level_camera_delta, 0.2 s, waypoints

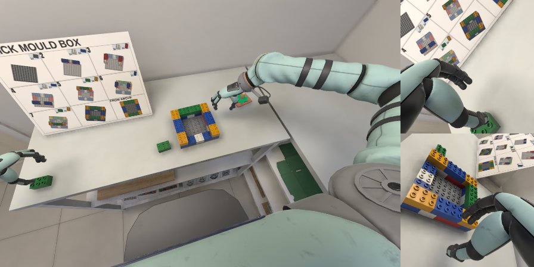R 109 441 364, 0 100 0, -100 0 9, 46, tips 12 10 105, 20 68 105, 5 69 105. L -466 443 112, 2 100 0, 11 0 -99, 50, tips 12 -8 104, 20 -71 105, 6 -71 105. Base. Head -15 53. Camera 528, 4 87 49, 100 -4 0

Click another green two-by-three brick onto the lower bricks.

R500500500500500500501t500500500i500500500 L470512483500487501501t500500500m500500500 B500500500
